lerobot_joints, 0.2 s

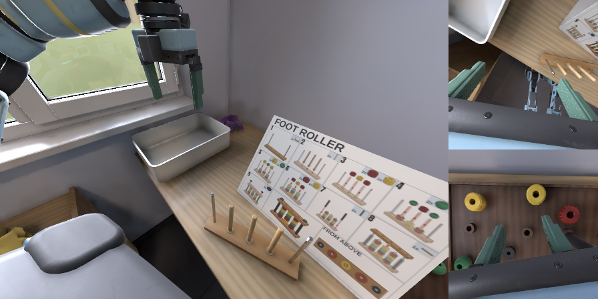R joints 138 68 -112 76 -86 62 12, 614 -546 869, 39 -1 -92, -7 -100 -2, 56. L joints 163 52 -98 98 -61 110 -130, 459 295 1117, 0 0 -100, 0 -100 0, 110. Torso joints 326. Base. Head 28 39. Camera 215 41 1238, 68 37 -63, 48 -88 0
{"right_j1.pos": 138.2, "right_j2.pos": 67.9, "right_j3.pos": -112.2, "right_j4.pos": 76.0, "right_j5.pos": -85.8, "right_j6.pos": 61.6, "right_j7.pos": 11.9, "right_grip.pos": 51, "left_j1.pos": 163.0, "left_j2.pos": 51.6, "left_j3.pos": -97.7, "left_j4.pos": 97.7, "left_j5.pos": -61.1, "left_j6.pos": 110.2, "left_j7.pos": -130.3, "left_grip.pos": 100, "t1.pos": 326.1, "forward.pos": 0.0, "left.pos": 0.0, "turn_left.pos": 0.0, "pan.pos": 28.4, "tilt.pos": 38.9}

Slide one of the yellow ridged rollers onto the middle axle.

{"right_j1.pos": 134.0, "right_j2.pos": 60.4, "right_j3.pos": -114.4, "right_j4.pos": 63.7, "right_j5.pos": -86.4, "right_j6.pos": 56.1, "right_j7.pos": 21.4, "right_grip.pos": 51, "left_j1.pos": 163.1, "left_j2.pos": 51.6, "left_j3.pos": -97.6, "left_j4.pos": 97.7, "left_j5.pos": -61.0, "left_j6.pos": 110.3, "left_j7.pos": -130.2, "left_grip.pos": 100, "t1.pos": 325.5, "forward.pos": 0.0, "left.pos": 0.0, "turn_left.pos": 0.0, "pan.pos": 28.4, "tilt.pos": 38.9}
